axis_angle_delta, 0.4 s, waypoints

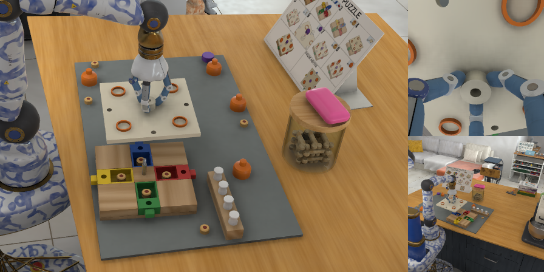R 385 -45 155, 0 2 -100, 55 -83 -1, 29, tips 0 -23 146, 19 12 146, -19 12 146. Base. Camera 17 -1304 1152, 30 71 -64, 94 -32 9

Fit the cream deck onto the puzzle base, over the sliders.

position: -3.1 -9.7 0.1; rotation: -0.72 0.13 -0.68 0.7; gripper: 1.4; thumb: 0.0 1.0 -0.4; index: -1.4 -0.6 -0.6; middle: 1.4 -0.8 -0.7
base: 0.0 0.0 0.0
